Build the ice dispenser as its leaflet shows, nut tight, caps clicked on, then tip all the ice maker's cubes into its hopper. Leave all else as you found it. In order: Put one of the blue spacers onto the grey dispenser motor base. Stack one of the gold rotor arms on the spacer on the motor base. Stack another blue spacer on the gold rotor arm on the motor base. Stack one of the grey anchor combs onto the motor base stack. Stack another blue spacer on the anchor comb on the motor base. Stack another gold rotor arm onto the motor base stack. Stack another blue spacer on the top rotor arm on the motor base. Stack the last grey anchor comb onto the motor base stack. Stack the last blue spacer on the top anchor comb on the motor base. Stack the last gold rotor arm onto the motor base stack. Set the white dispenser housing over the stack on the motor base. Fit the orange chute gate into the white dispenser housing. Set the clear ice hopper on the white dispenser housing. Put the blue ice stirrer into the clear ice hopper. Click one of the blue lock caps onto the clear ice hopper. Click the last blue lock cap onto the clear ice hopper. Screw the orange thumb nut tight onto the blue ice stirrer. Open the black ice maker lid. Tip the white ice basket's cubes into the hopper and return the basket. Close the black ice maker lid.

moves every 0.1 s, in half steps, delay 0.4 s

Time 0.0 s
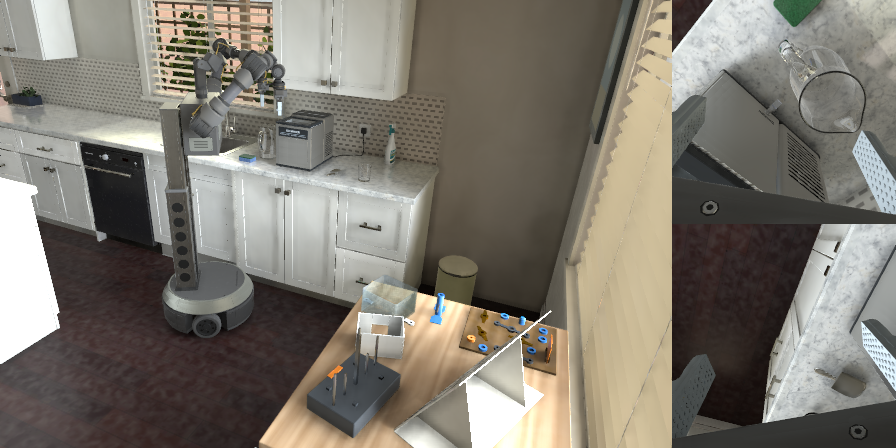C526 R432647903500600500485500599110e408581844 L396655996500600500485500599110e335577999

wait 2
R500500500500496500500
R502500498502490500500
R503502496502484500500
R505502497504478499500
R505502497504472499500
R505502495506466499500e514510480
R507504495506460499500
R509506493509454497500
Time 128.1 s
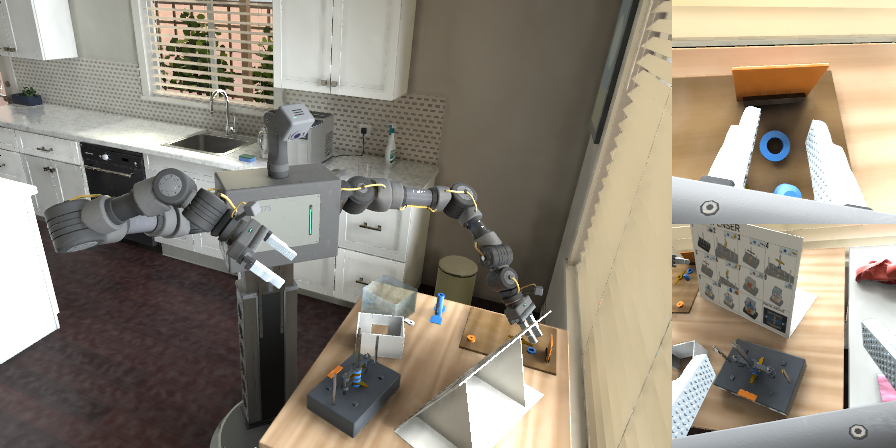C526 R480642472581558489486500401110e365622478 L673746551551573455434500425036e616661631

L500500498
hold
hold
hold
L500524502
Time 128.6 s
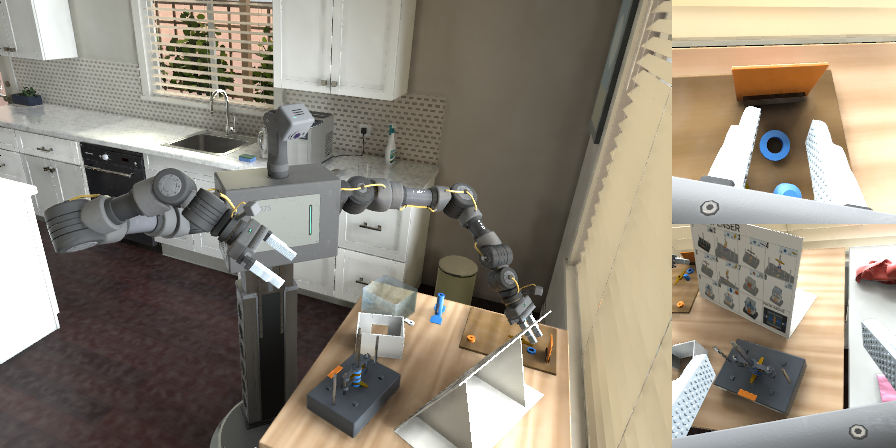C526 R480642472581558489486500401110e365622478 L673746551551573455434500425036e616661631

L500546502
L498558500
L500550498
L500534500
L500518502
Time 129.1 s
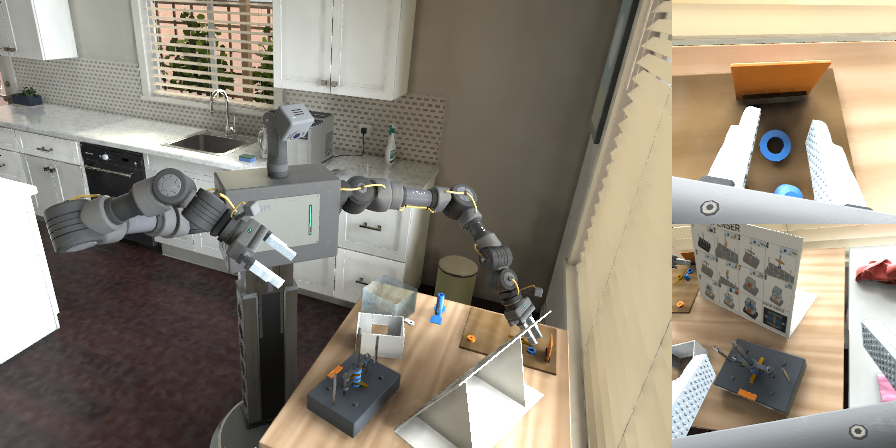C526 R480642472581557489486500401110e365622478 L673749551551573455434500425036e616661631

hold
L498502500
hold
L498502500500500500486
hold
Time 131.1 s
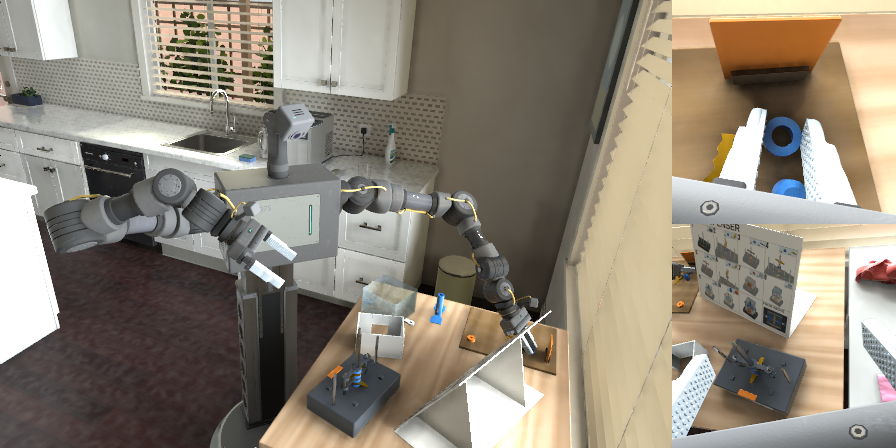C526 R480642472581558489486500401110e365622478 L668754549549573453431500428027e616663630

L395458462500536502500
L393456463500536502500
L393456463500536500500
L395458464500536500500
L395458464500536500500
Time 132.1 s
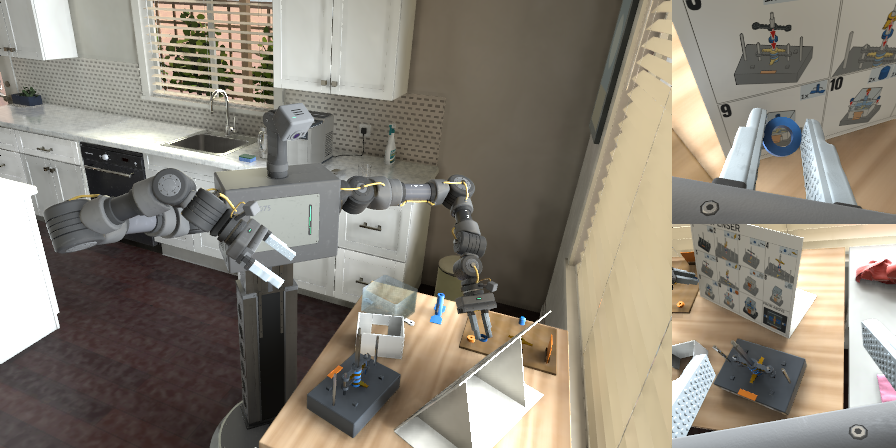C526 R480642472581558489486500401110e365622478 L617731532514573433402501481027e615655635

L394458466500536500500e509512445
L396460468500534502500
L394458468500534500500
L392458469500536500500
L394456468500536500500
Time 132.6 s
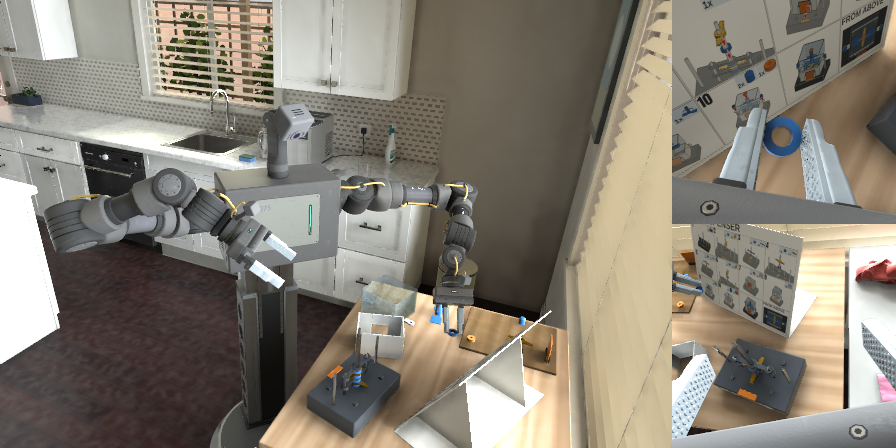C526 R480642472581558489486500401110e365622478 L592721524494573432400500509027e617658629

L396456468502534502500
L394458468502534500500
L396458470500534500500
L396458470500536500500
L396456470500536500500e476482390
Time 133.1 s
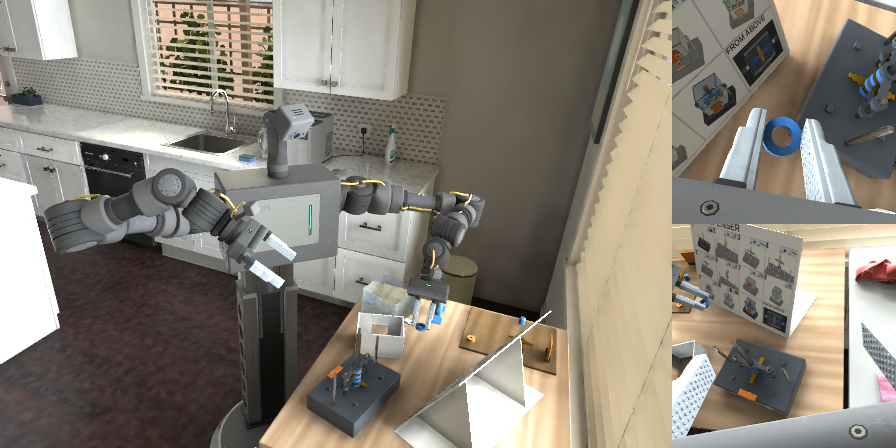C526 R480642472581558489486500401110e365622478 L563709515472573438409500542027e618662605

L394456470500536500500e468476387
L417466478500528500500
L457484489
hold
L504500503
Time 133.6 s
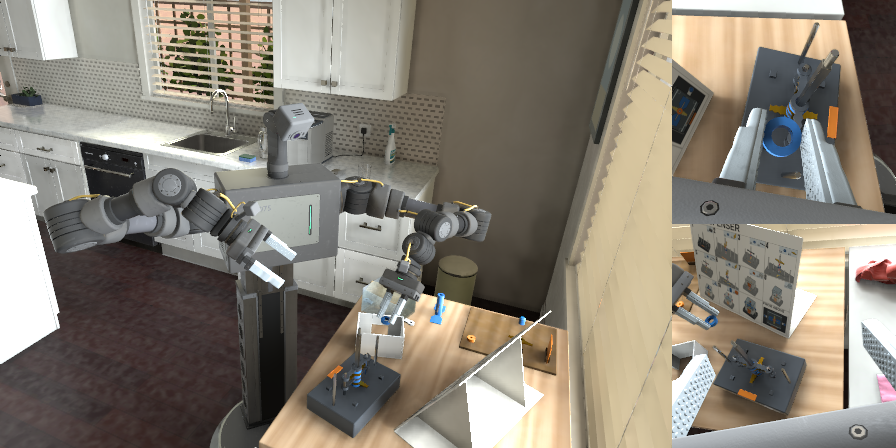C526 R480642472581558489486500401110e365622478 L539700508456573449424500565027e615660582

hold
hold
hold
hold
L498498500
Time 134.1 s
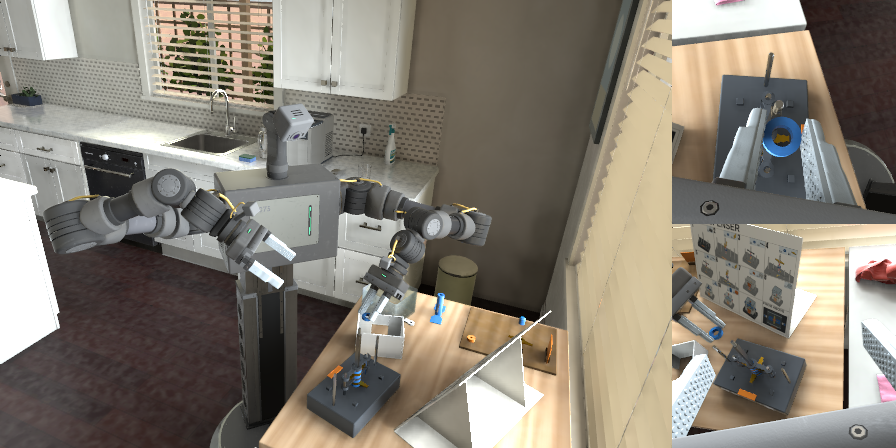C526 R480642472581557489486500401110e365622478 L528695505450573454433500574027e611658571

hold
hold
hold
hold
L490504488
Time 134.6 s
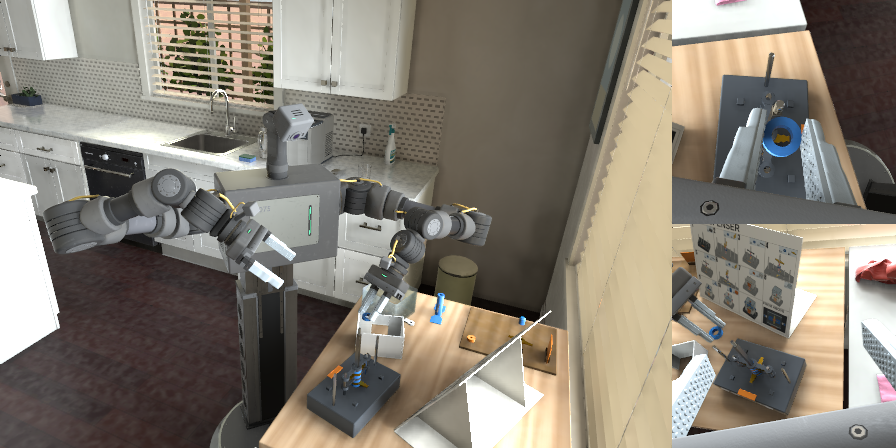C526 R480642472581557489486500401110e365622478 L528695505450573454433500574027e611658571

L481508479
L478512474
L478512474
L485514481
L490516488
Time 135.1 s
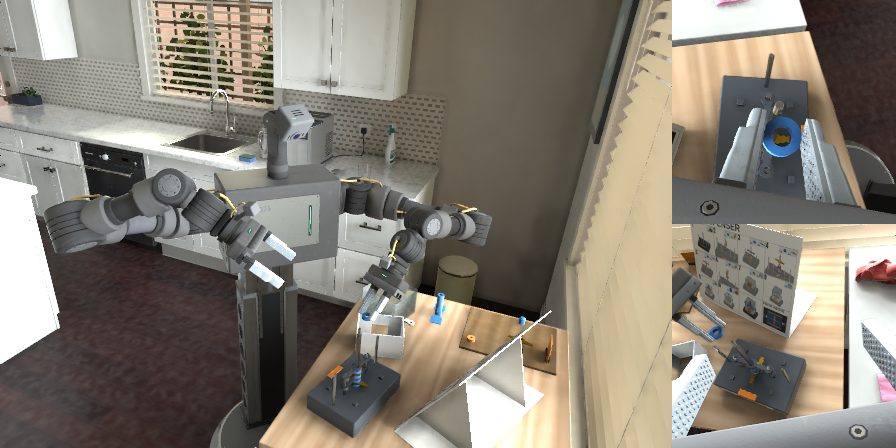C526 R480642472581558489486500401110e365622478 L527695504450573454433500574027e610658570

L497520495
L500524500
L500530502
L500536500
L500554500
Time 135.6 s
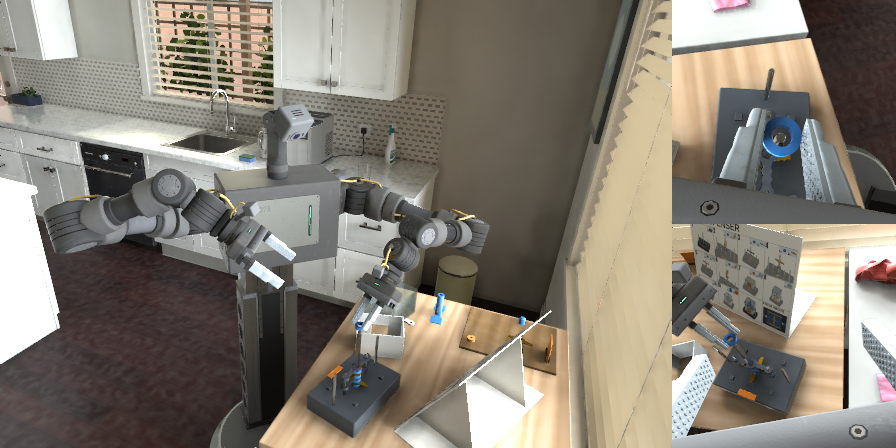C526 R480642472581557489486500401110e365622478 L523699498450573455433500574027e607661563

L500570500
L500578500
L500578500
L500576500
L500570502
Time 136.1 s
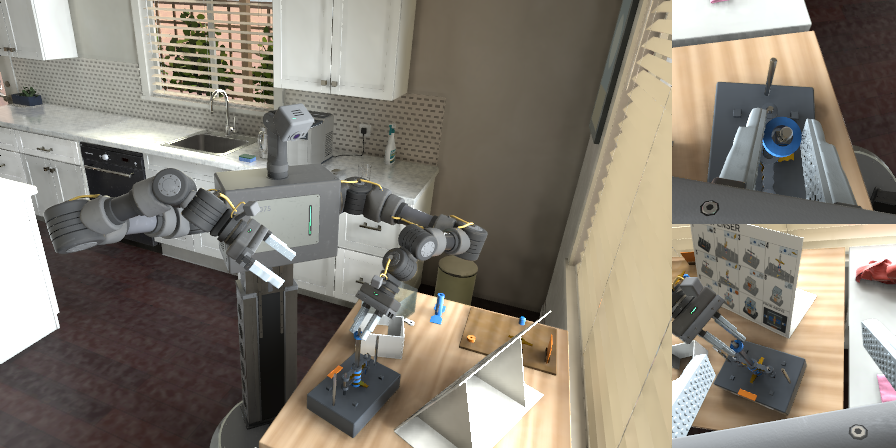C526 R480642472581557489486500401110e365622478 L523708498450573455433500574027e606667565

L500550500
L500528500
L500512500
L500504502500500500510
L500500502500500500509
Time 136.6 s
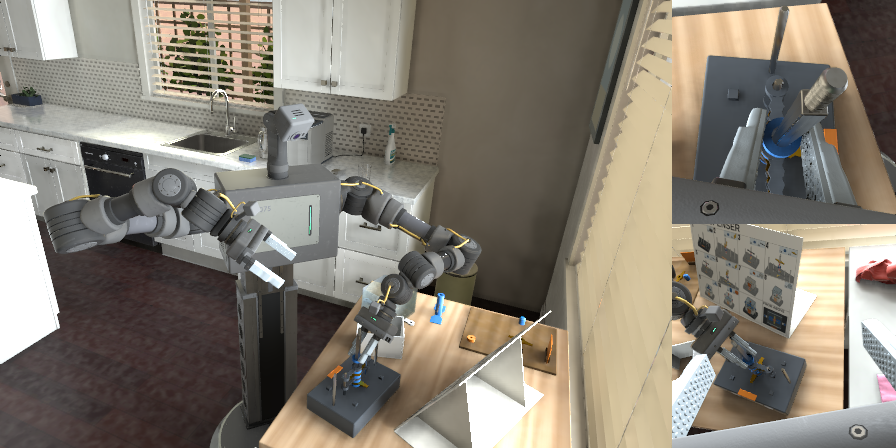C526 R480642472581558489486500401110e365622478 L522729499450573455433500574027e604683570

hold
L500500500
hold
hold
hold
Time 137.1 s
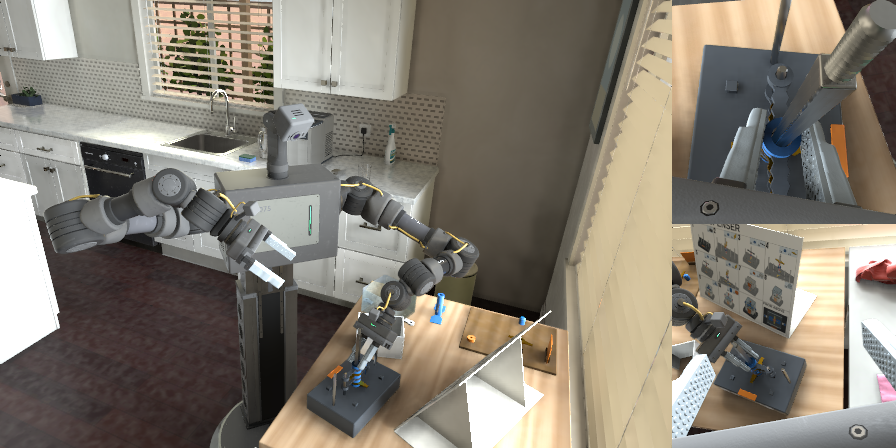C526 R480642472581557489486500401110e365622478 L522731499450573454433500574031e604684570

hold
L500498502
hold
hold
L502500500
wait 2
L519462517500500500540e520464516
L541428535502500500540
L567420548502498498540
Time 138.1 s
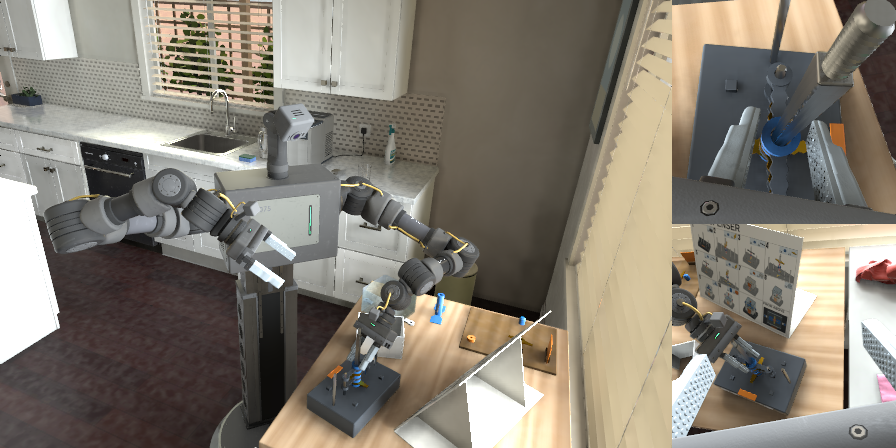C526 R480642472581557489486500401110e365622478 L523731499450573454433500574036e604684570

L580444552502498498540
L595472553503496496534
L603498550505496497500
L606516546505496497500
L606524544505496497500
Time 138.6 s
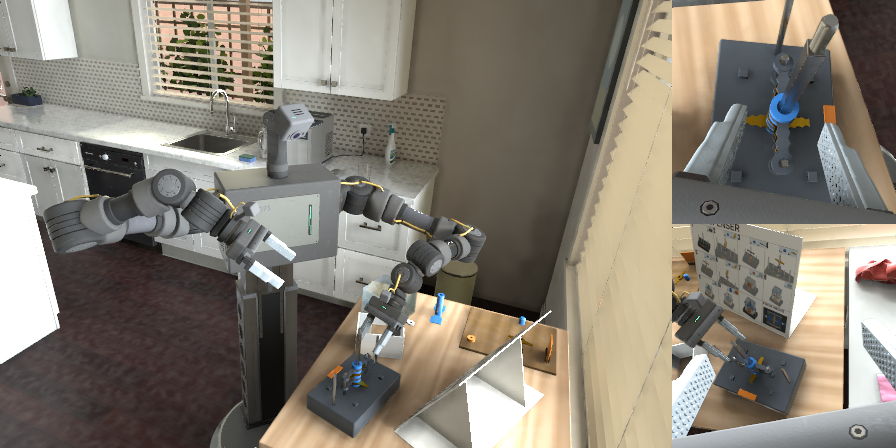C526 R480642472581557489486500401110e365622478 L532719506450574455432500573061e610674577

L606526546505496497500
L606526546503496496500
L604526544503496496500
L606528544505496497500
L604526544505496497500
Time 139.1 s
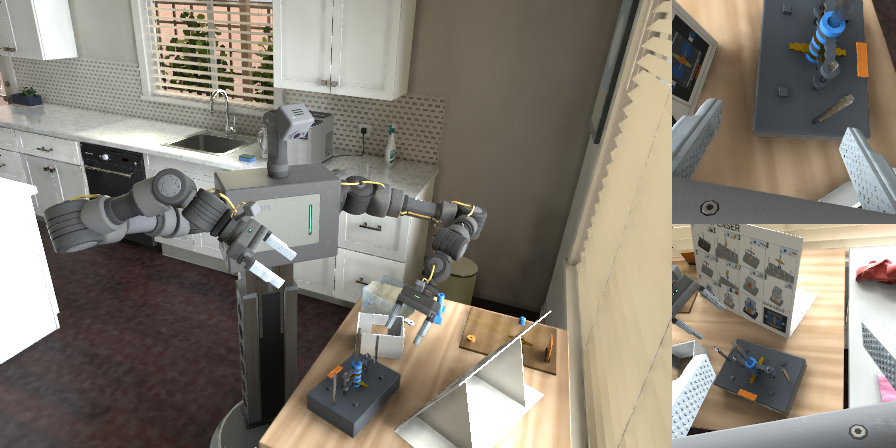C526 R480642472581557489486500401110e365622478 L558720518454577455430499571088e617666602

L606526544505494497500
L606526544503494496500
L604526544503496496500
L604526544505496497500
L606526544505496497500
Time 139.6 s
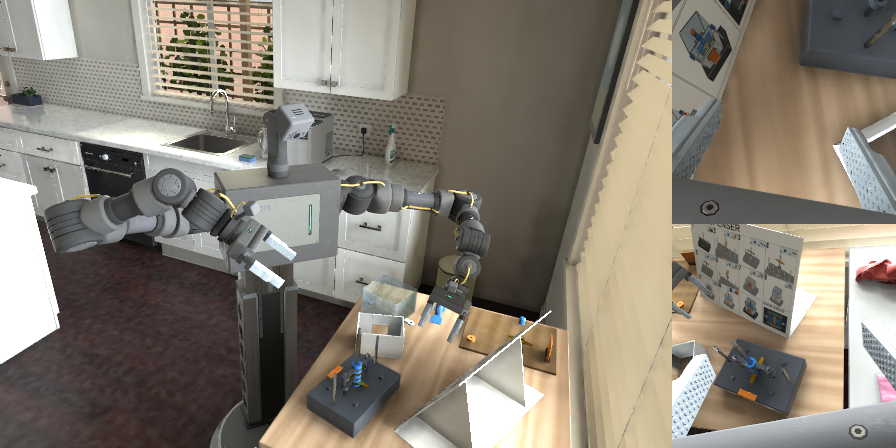C526 R480642472581557489486500401110e365622478 L588727530458580456427499568088e618660622

L604526544505496495500
L604528544505494495500
L604526544
L604526544505496497500
L606526544505496495500e503510460
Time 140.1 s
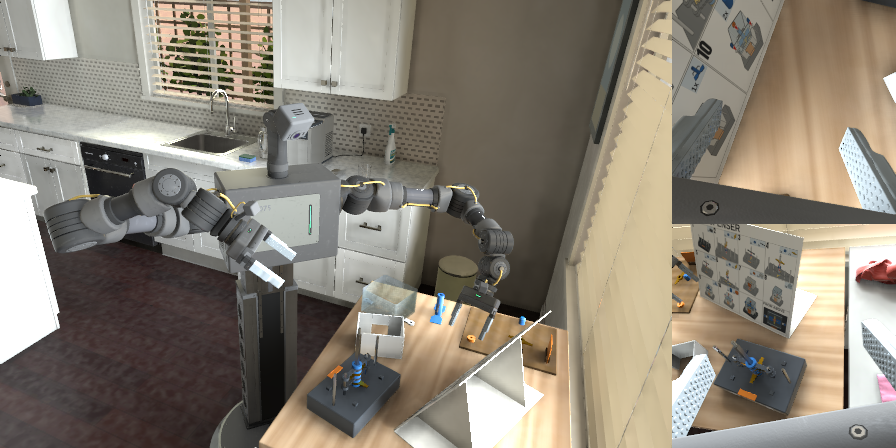C526 R480642472581557489486500401110e365622478 L612733541461582457425499566088e617658627

L600526541505496495500e505508444
L585522535503496496500e506506438
L567520526502496498500e503502434
L559518522503496496500e501498435
L563516525e499500423
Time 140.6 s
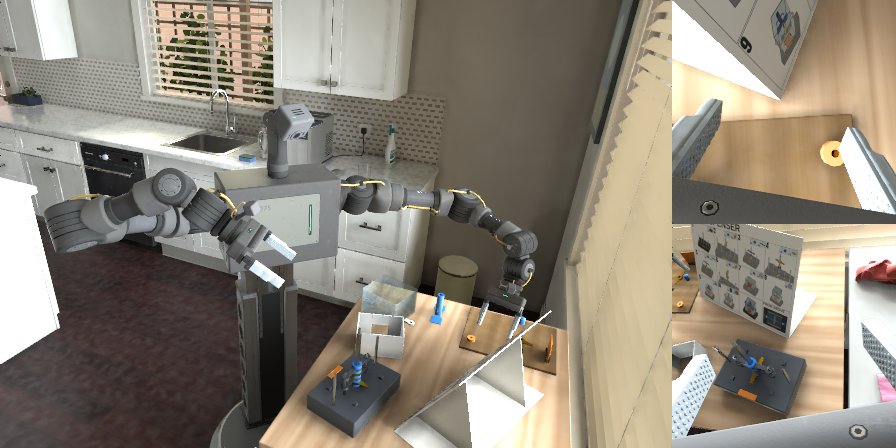C526 R480642472581558489486500401110e365622478 L641741553466584459422499562088e618661619

L572518529503496496500e493518410
L582516530505496497500e484544414
L557510522505498497500e485546445
Le491526480
L504504503
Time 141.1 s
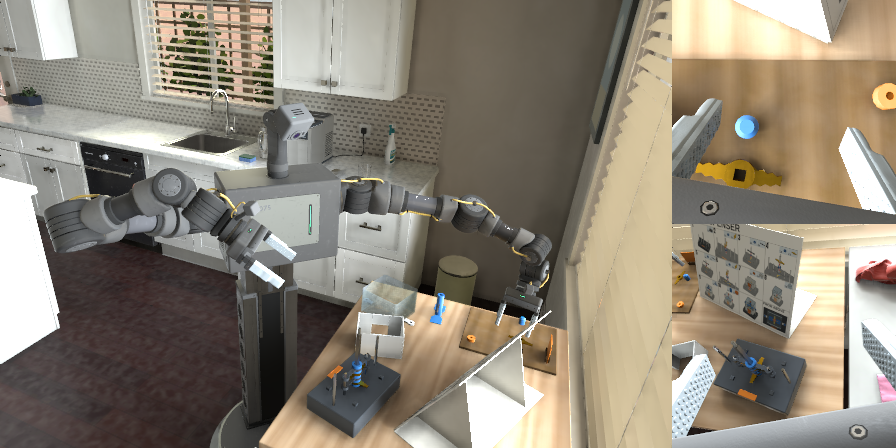C526 R480642472581557489486500401110e365622478 L658745561469585459420500560088e618662600

hold
hold
L500526500e500510510
L502550502e496530511
L501558504e489548504
